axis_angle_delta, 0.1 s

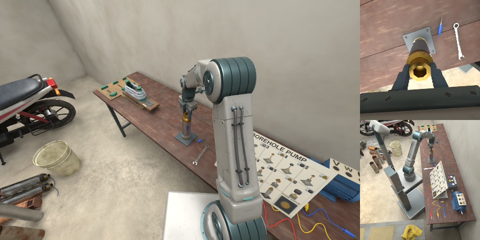R 578 150 229, 0 0 -100, -76 -65 0, 39. Base. Camera 3 155 793, 68 4 -73, 6 -100 0

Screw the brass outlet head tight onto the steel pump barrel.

position: 0.0 -0.1 -0.2; rotation: -0.02 0.00 -1.00 29.5; gripper: 2.8
base: 0.0 0.0 0.0
